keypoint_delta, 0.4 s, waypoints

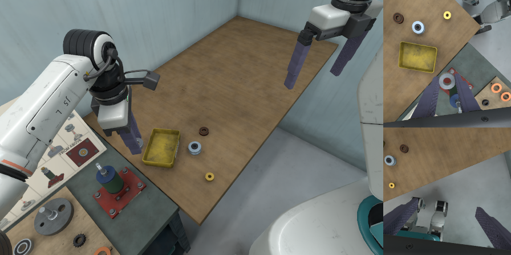R 290 342 428, 0 100 0, 95 0 32, 128. L -168 429 301, 1 100 0, 16 0 -99, 35. Base. Camera 658, -4 78 63, 100 6 0

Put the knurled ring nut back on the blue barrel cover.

R500500500499500500499500500 L424495474502501537493501461 B500500500
